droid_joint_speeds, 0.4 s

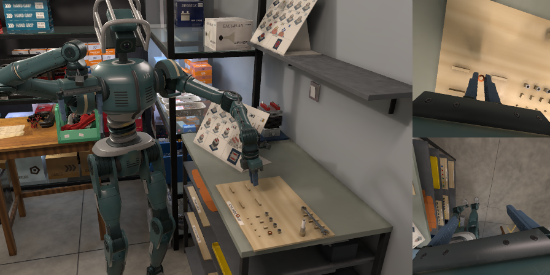R joints 135 63 -102 108 -61 111 -131, 360 -298 418, 0 0 -100, 0 -100 0, 110. L joints 72 35 -81 64 67 -84 102, 585 297 73, 6 17 -98, 95 -31 0, 15. Torso joints 486. Base. Camera 1556 -641 842, -75 53 -40, 58 82 1

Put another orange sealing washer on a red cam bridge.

[0.00, 0.00, 0.00, 0.00, 0.00, 0.00, 0.00, 0.00, 0.06, 0.67, 0.08, 0.31, 0.20, -0.07, -0.31, 0.92, 0.000, -0.001, 0.000, 0.000]
